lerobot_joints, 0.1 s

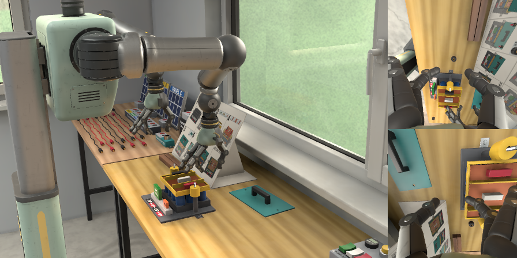R joints 88 4 -115 88 -65 0 -7, 470 24 121, -1 0 -100, -100 -3 1, 51, tips 0 -35 144, 23 102 130, 0 33 146, -23 101 131. L joints 102 62 -118 132 -73 -8 -23, 373 286 202, 0 -1 -100, 100 -1 0, 49, tips 0 34 145, 23 -100 131, 0 -32 147, -23 -102 129. Torso joints 800. Base. Camera -179 -1441 754, 36 89 -29, 92 -39 -4
{"right_j1.pos": 88.4, "right_j2.pos": 3.6, "right_j3.pos": -114.7, "right_j4.pos": 88.3, "right_j5.pos": -65.0, "right_j6.pos": -0.2, "right_j7.pos": -6.5, "right_grip.pos": 40, "right_thumb_x.pos": 0.0, "right_thumb_y.pos": -35.0, "right_thumb_z.pos": 144.5, "right_index_x.pos": 23.0, "right_index_y.pos": 102.0, "right_index_z.pos": 129.7, "right_middle_x.pos": 0.0, "right_middle_y.pos": 33.4, "right_middle_z.pos": 146.3, "right_ring_x.pos": -23.0, "right_ring_y.pos": 101.0, "right_ring_z.pos": 130.5, "left_j1.pos": 101.6, "left_j2.pos": 62.5, "left_j3.pos": -117.7, "left_j4.pos": 132.0, "left_j5.pos": -72.9, "left_j6.pos": -7.7, "left_j7.pos": -23.3, "left_grip.pos": 39, "left_thumb_x.pos": 0.0, "left_thumb_y.pos": 34.3, "left_thumb_z.pos": 145.0, "left_index_x.pos": 23.0, "left_index_y.pos": -100.4, "left_index_z.pos": 131.2, "left_middle_x.pos": 0.0, "left_middle_y.pos": -32.4, "left_middle_z.pos": 146.7, "left_ring_x.pos": -23.0, "left_ring_y.pos": -102.4, "left_ring_z.pos": 129.3, "t1.pos": 799.8, "forward.pos": 0.0, "left.pos": 0.0, "turn_left.pos": 0.0}

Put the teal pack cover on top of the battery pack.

{"right_j1.pos": 89.4, "right_j2.pos": 6.0, "right_j3.pos": -117.7, "right_j4.pos": 82.4, "right_j5.pos": -62.0, "right_j6.pos": 3.2, "right_j7.pos": -15.2, "right_grip.pos": 40, "right_thumb_x.pos": 0.0, "right_thumb_y.pos": -34.0, "right_thumb_z.pos": 144.5, "right_index_x.pos": 23.0, "right_index_y.pos": 102.4, "right_index_z.pos": 129.4, "right_middle_x.pos": 0.0, "right_middle_y.pos": 33.5, "right_middle_z.pos": 146.4, "right_ring_x.pos": -23.0, "right_ring_y.pos": 102.9, "right_ring_z.pos": 129.4, "left_j1.pos": 101.5, "left_j2.pos": 62.6, "left_j3.pos": -117.8, "left_j4.pos": 132.0, "left_j5.pos": -72.8, "left_j6.pos": -7.8, "left_j7.pos": -23.4, "left_grip.pos": 39, "left_thumb_x.pos": 0.0, "left_thumb_y.pos": 34.7, "left_thumb_z.pos": 145.1, "left_index_x.pos": 23.0, "left_index_y.pos": -103.1, "left_index_z.pos": 128.6, "left_middle_x.pos": 0.0, "left_middle_y.pos": -32.7, "left_middle_z.pos": 146.7, "left_ring_x.pos": -23.0, "left_ring_y.pos": -102.3, "left_ring_z.pos": 129.6, "t1.pos": 800.7, "forward.pos": 0.1, "left.pos": -0.1, "turn_left.pos": 0.0}
